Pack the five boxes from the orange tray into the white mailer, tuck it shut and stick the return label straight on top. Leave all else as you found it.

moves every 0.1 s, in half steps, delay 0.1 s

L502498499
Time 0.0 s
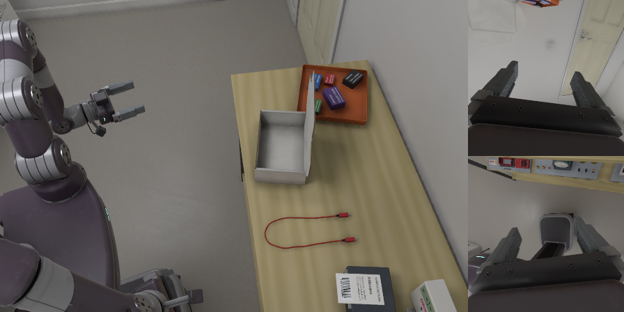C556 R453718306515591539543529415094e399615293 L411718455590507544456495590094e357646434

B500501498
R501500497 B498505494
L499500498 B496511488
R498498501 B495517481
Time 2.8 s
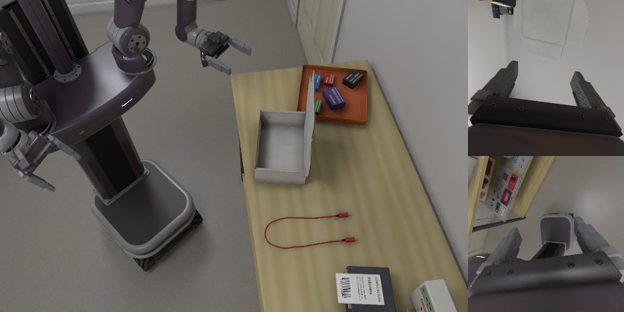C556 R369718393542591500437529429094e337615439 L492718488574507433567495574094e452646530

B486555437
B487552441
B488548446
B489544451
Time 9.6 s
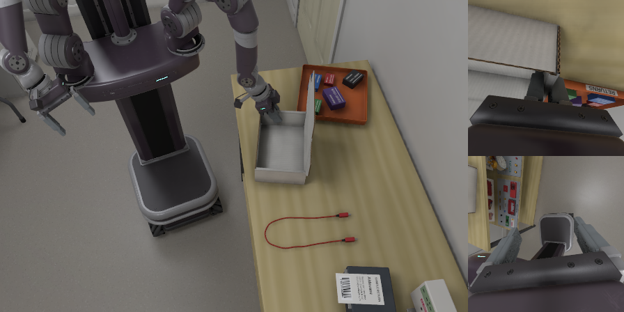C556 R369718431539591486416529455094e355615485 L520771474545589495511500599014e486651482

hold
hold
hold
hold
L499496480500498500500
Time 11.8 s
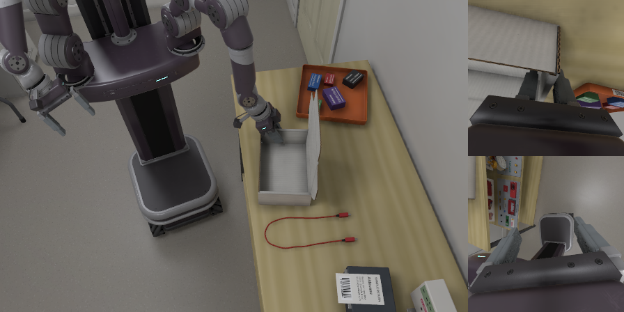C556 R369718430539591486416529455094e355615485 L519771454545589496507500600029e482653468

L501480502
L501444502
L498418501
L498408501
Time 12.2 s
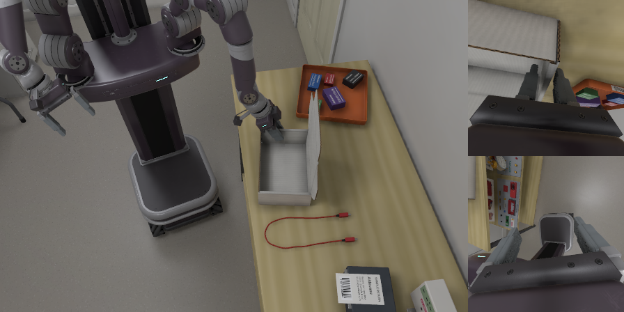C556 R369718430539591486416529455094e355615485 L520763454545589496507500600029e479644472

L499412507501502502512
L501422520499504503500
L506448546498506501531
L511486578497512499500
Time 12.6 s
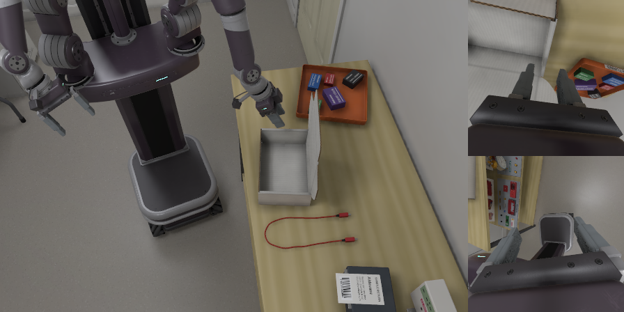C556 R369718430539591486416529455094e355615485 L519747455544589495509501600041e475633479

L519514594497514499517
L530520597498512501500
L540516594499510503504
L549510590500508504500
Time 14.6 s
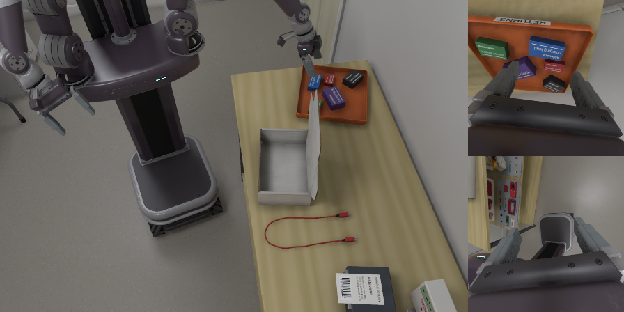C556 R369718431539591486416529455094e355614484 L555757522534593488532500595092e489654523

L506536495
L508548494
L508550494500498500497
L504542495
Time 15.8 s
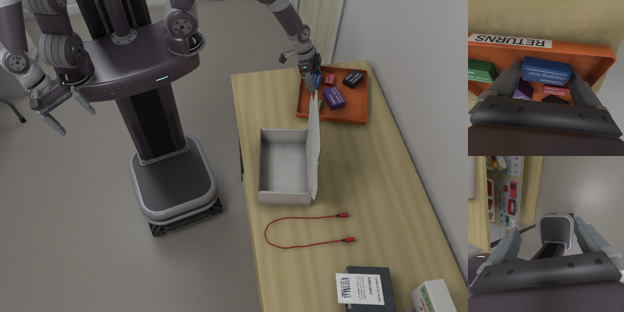C556 R369718431539591486416529455094e355614484 L558776521534593489531500595085e496668522

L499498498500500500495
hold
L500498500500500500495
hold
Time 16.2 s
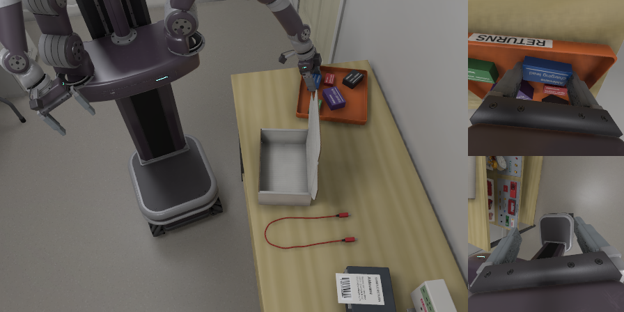C556 R369718431539591486416529455094e355614484 L558776521534594489531500595077e496668522

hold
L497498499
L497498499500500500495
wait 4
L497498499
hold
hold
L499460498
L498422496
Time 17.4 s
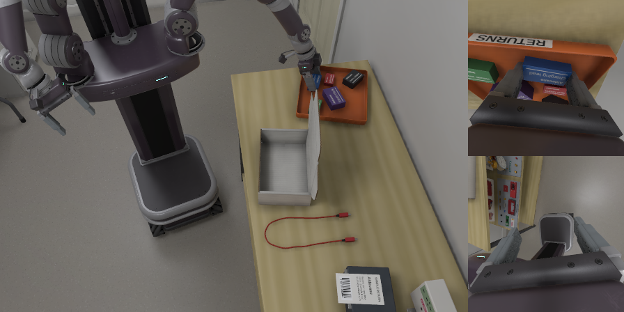C556 R369718431539591486416529455094e355614484 L558776521534594489531500595074e496668522

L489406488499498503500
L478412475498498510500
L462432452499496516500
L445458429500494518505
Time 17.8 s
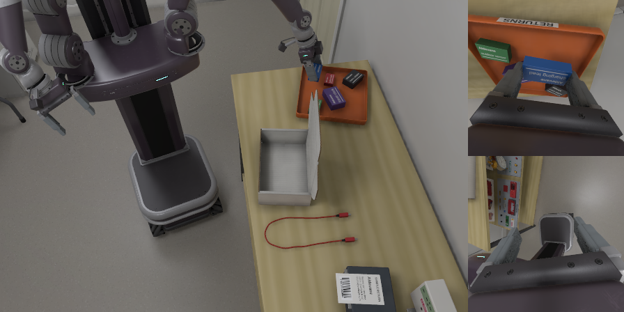C556 R369718431539591486416529455094e355614484 L555759518531594489530501595076e491654521

L434476417503494514505
L433484413504494512500
L433486413505494509500
L433488413505494504500
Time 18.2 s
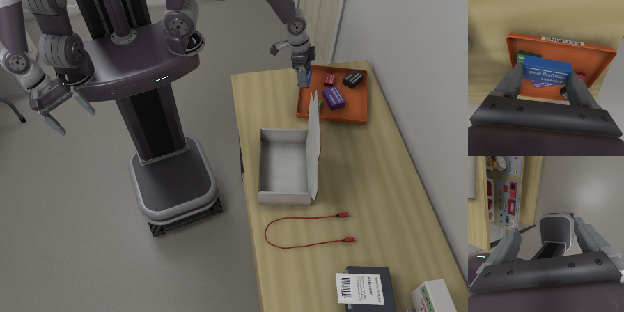C556 R369718431539591486416529455094e355614484 L543753502522597492525502597074e486644511

Re500498500 L435488410504496500500e455488456
L441488407503496496500
L451490401500496496500
L462494396496496493500
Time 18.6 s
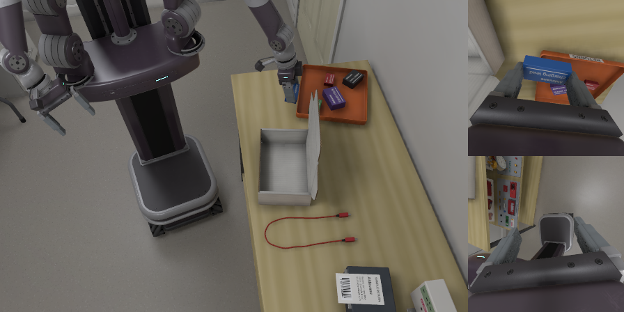C556 R369718431539591486416529455094e355614484 L530750483522597498521498598074e477641501

L475498391494494492500
L489500391494492492500
L502502391494490492500
L511504391495490491500
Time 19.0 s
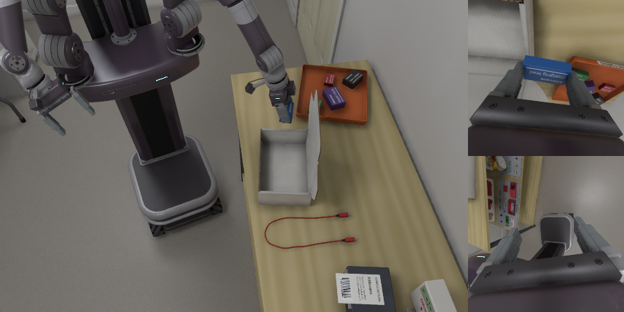C556 R369718431539591486416529455094e355614484 L525750461528596497516498599074e473644491

L515504391495490491500
L514504401495490491500
L508502437496494493500
L502498478
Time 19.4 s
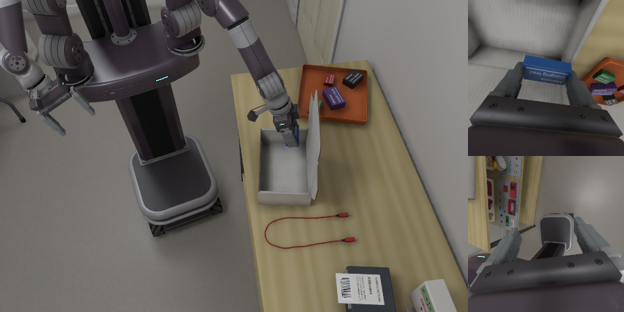C556 R369718430539591486416529455094e355614484 L529751436535594498507499600074e475654477

hold
hold
hold
hold
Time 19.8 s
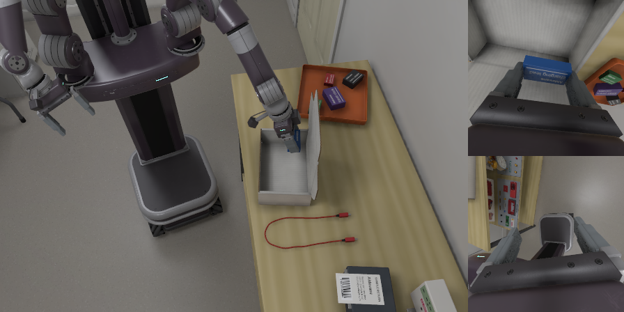C556 R369718431539591486416529455094e355614484 L529751435536593497507500600074e475654477

L500498500
L501498502
L501498502
hold
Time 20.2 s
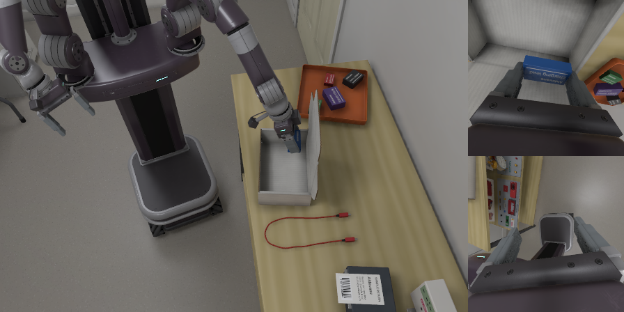C556 R369718430539591486416529455094e355614484 L530751435536593497507500600074e475654477

hold
L514516502
L530534502
L530544500
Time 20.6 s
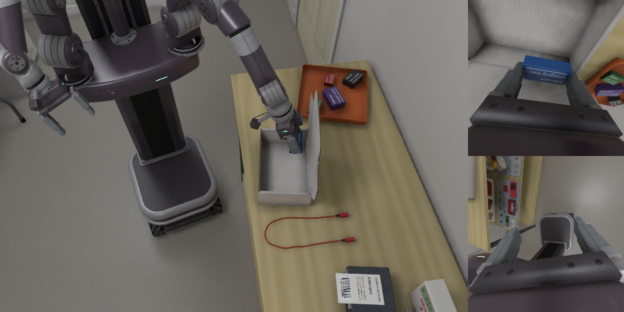C556 R369718431539591486416529455094e355614484 L532754435535593498507500600074e476655476

L521550501
L508554503
L501558502
L499554503
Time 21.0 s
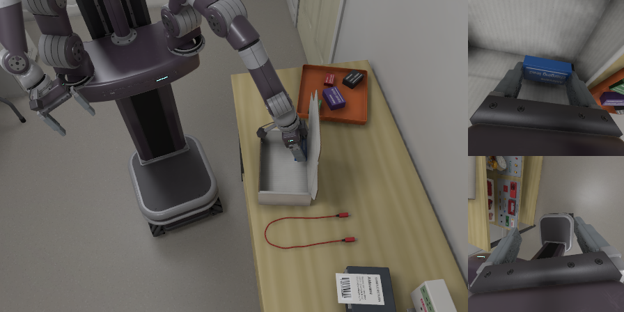C556 R369718430539591486416529455094e355614484 L536766435535593498507500600074e481664474

L498548501
L498536501
L498524501
L499510503
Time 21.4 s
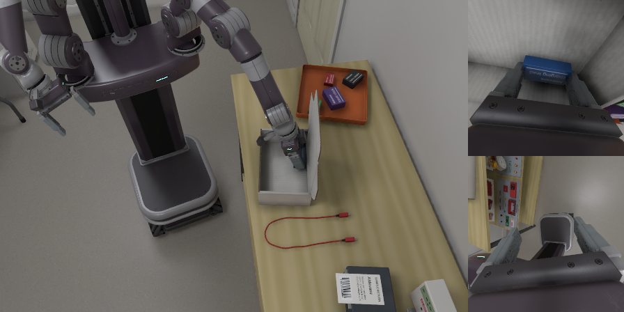C556 R369718430539591486416529455094e355614484 L536775435536593497507500600074e483672472

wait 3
L500498500
hold
hold
L499498503
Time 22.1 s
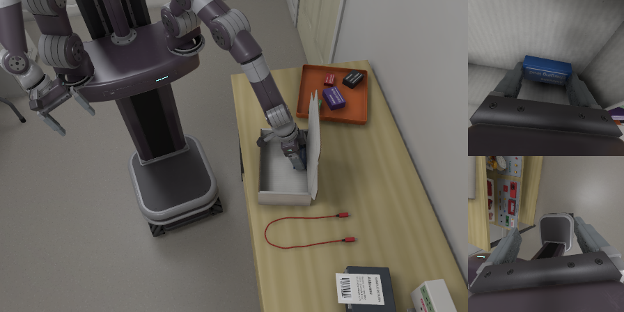C556 R369718430539591486416529455094e355614484 L536776435536593497507500600074e483673471

L499498503500500500510
L499498503500500500509
hold
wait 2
L498472501
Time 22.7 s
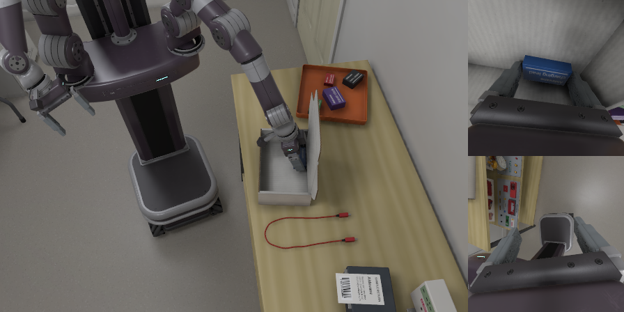C556 R369718430539591486416529455094e355614484 L536776435536593497507500600083e483673471

L498438501
L496414502
L497408504
L497410511500498500500
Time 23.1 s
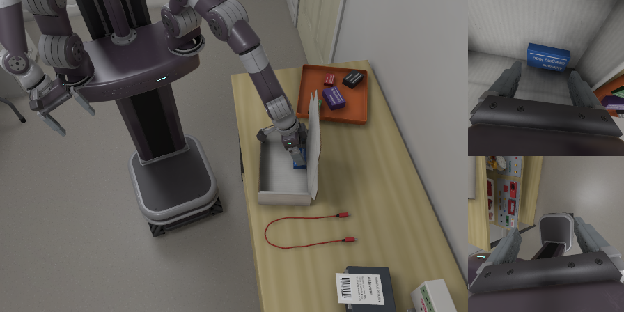C556 R369718430539591486416529455094e355614484 L536765435536593497507500600083e481664474

L494416523497494499495
L487440549495490498500
L477472582491486496495
L474492601491484496500
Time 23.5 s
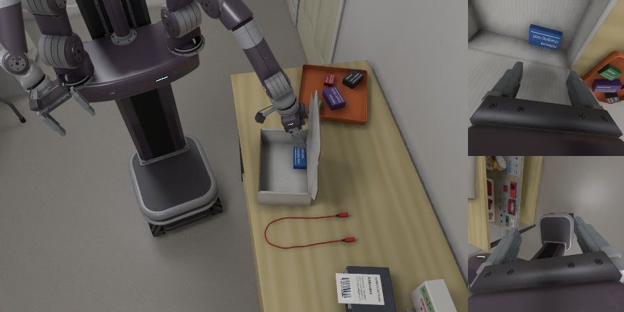C556 R369718430539591486416529455094e355614484 L534749440537593496504503600078e476651481

L472498607493482495495
L474500606495482496500e465480559
L476502607497480495495e469480552
Re500504504 L493502607499476494500e482482543
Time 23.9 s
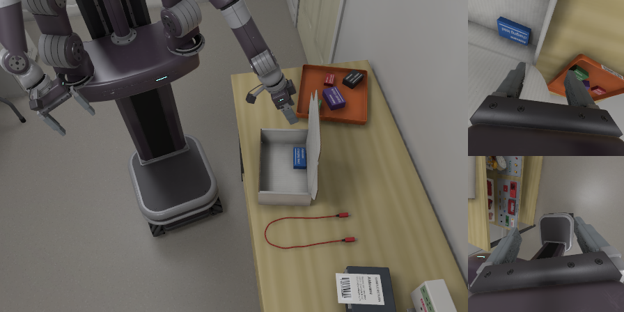C556 R369718431539591486416529455094e355614483 L528748465542591495490510599064e466644498

L517502606501474493496e499488532
L549502590502474495500e529494517
Re501500502 L579502565501474497500e559498501
L596502542499476498500
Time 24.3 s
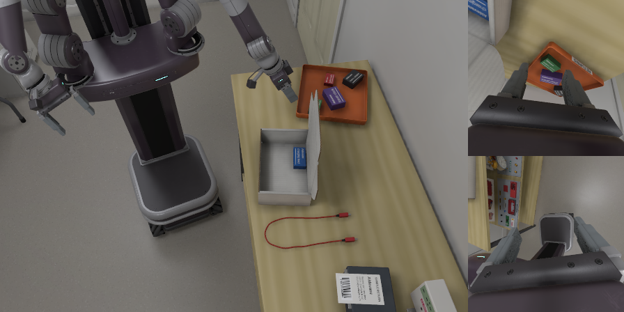C556 R369718431540591486416530455094e355614484 L531748484546589502475511596061e468643502

L603502530498480501500
L605502529498480501500
L600504536498480501500
L598506546499478503500
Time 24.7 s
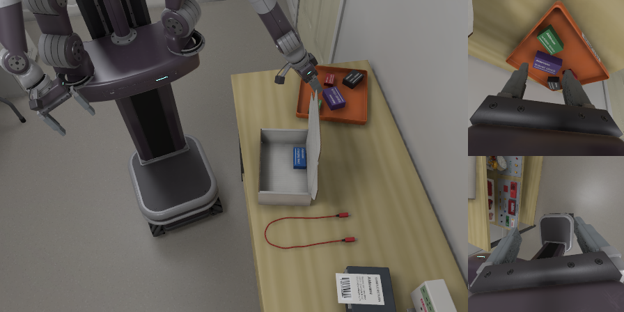C556 R369718431540591486416530455094e355614484 L553749492544589508460512591061e486645501

L594510555501478502500
L587514563504478503500
L582514568506478503500
L579516570505478506500
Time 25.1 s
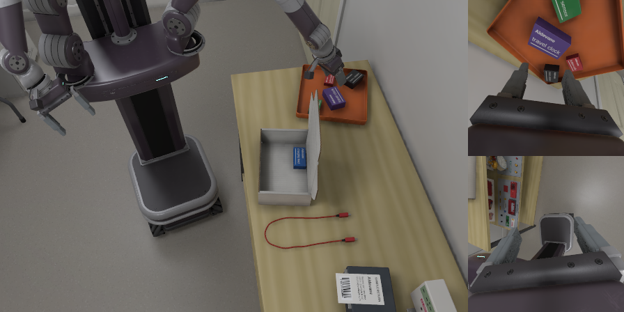C556 R369718431539591486416530455094e355614484 L575752505538591516443509582061e505655505

L577518570504478507500
L570530565503480510500
L557544554504482512500
L534538534504488507500
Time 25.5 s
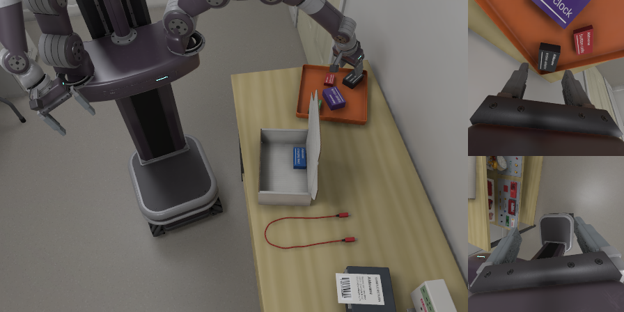C556 R369718431539591486416530455094e355614484 L589757518529593523432503573061e514667509

L512516514
hold
hold
hold
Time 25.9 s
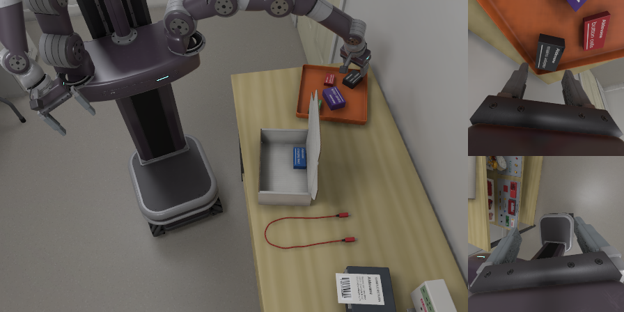C556 R369718431539591486416529455094e355614484 L594762522525593526428500570061e518676511

hold
L501520506
L504540512
L503544510
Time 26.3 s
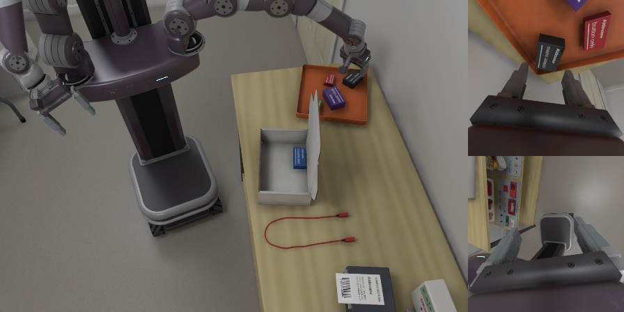C556 R369718431539591486416529455094e355614484 L594763523525593526428500570061e519678511

L500536504500500500496
L498532501
L497530499
L497518499
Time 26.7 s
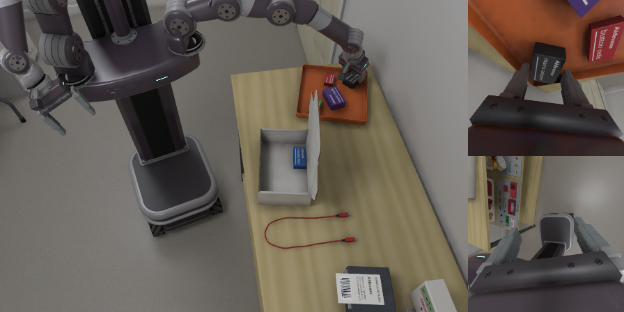C556 R369718431539591486416529455094e355614484 L595773524525593526428499570057e520686512

hold
hold
L498496501499500498495
hold
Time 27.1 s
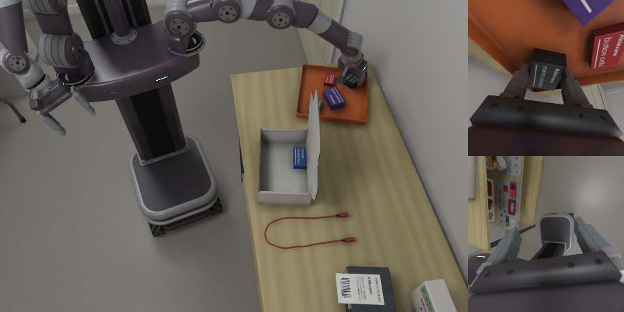C556 R369718431539591486416529455094e355614484 L595775524525593526428500570057e520688512

L497498499500500500495
L497498499
L497498499500500500495
L498498501
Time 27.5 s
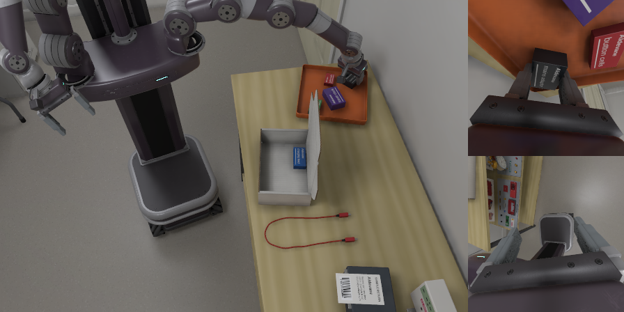C556 R369718431539591486416529455094e355614484 L595775524525593526428500570048e520688512

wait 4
L496498502
hold
hold
hold
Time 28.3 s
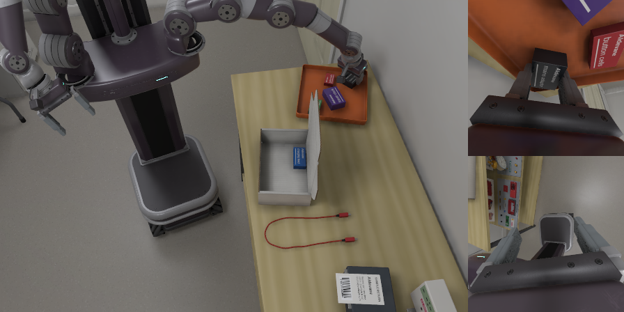C556 R369718431539591486416529455094e355614484 L595775524525593526428500570047e520688512

L498458501
L496420497500502500500
L488402490499504498500
L476408479497506495500
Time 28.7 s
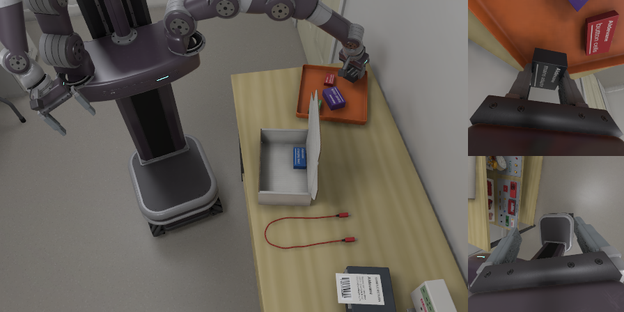C556 R369718431539591486416529455094e355614484 L594765524526593526429500571047e519681512

L456430458495510491500
L437454438494514489500
L423472430494516488500
L417482426494518488500
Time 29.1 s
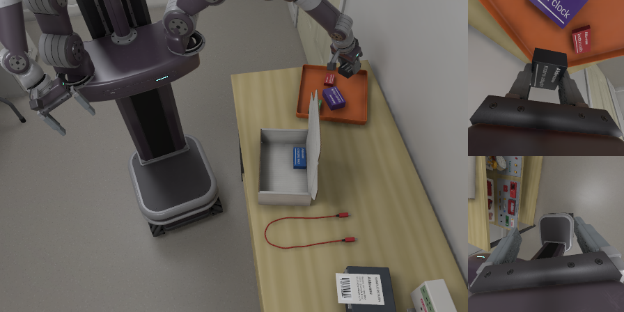C556 R369718431539591486416529455094e355614484 L584752514535591520436508576047e510660509

L416486429495518491500
L413486432499518494500
L406488441500518496500
L401490448498516496500
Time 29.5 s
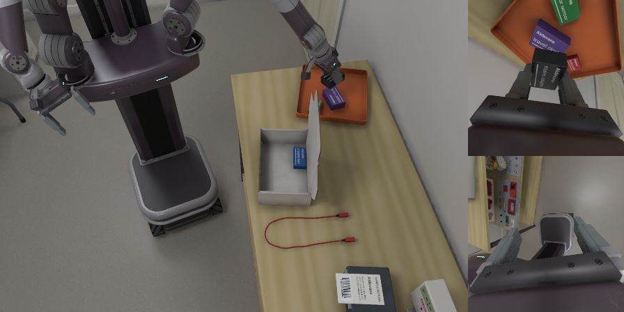C556 R369718431539591486416529455094e355614484 L563749497545589513449514585047e492648502

L397492457499516498500
L391496464500518500500
L389498472500518500500e424480506
L391498473499516503500e433478505
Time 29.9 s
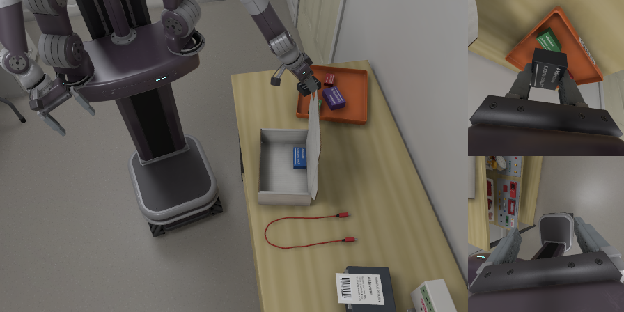C556 R369718431539591486416529455094e355614484 L541748489548587507461515591047e474644502

L405502455497518504500e448482495
Re500502500 L419504431497520504500e471484479
Re500504500 L448506408496520505500e499486460
L473506392496520505500e515498447
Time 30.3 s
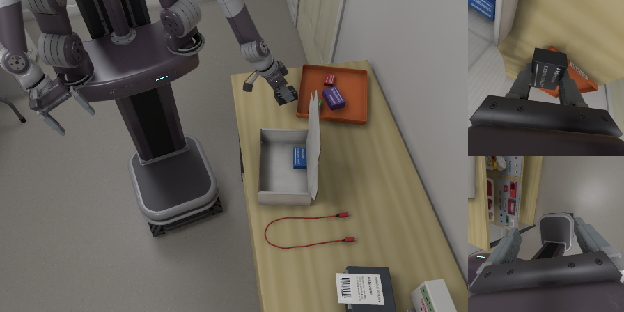C556 R369718431539591486416529455094e355614484 L525749478547588500472515595047e466641501

Re499500498 L493508386496520505500e525504440
L503506384496520505500
L506504386498518505500
L507504388500518504500
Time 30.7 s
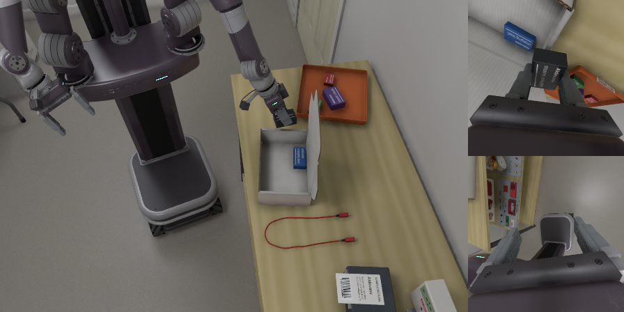C556 R369718431539591486416529455094e355614484 L524750454543590492485516598047e471641488

L507504388503518505500
L506504389505516506500
L506504391509516504500
L506504391513516503500
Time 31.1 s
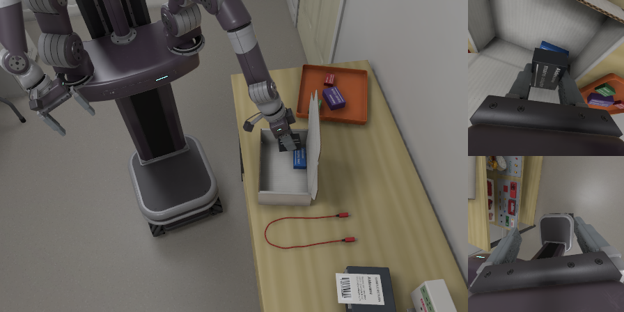C556 R369718430539591486416529455094e355614484 L526752430538592491496511599047e478644471

L505504392514516502500
L505504401514514502500
L502502438507508501500
L500498478502504499500
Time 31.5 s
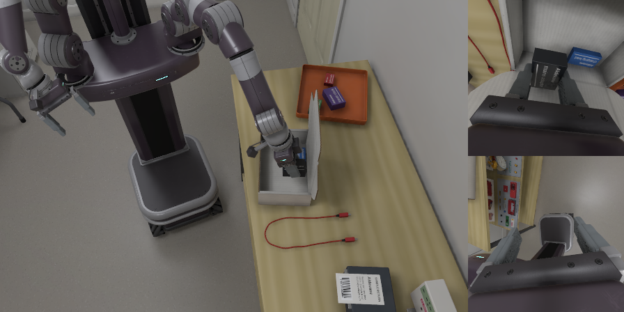C556 R369718430539591486416529455094e355614484 L528753409535594498506500600047e479656457

hold
hold
L507524501
L512550498
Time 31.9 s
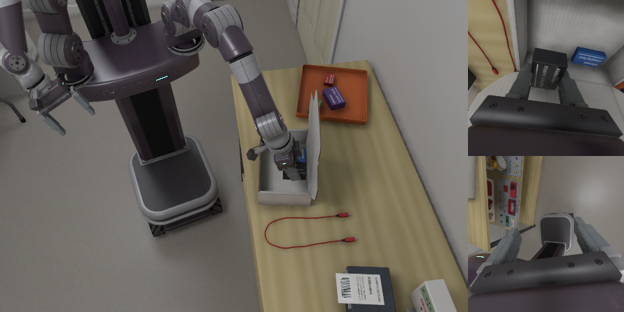C556 R369718431539591486416529455094e355614484 L528753408536593498507500600047e479658456

L509562500
L503562501
L499560503
L497554504
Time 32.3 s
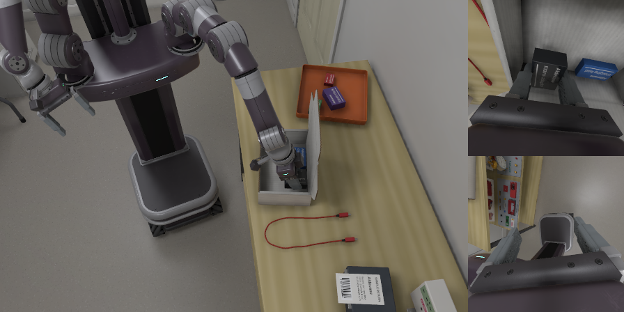C556 R369718430539591486416529455094e355614484 L530767407536593498507499600047e481668453

L497540504
L498526501
L498512501
L499502503
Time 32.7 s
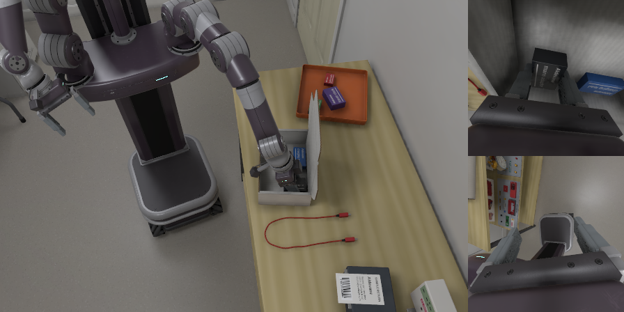C556 R369718430539591486416529455094e355614484 L530775407536593498507500600047e482675451

hold
hold
L499500503500500500510
L499500503500500500508
hold
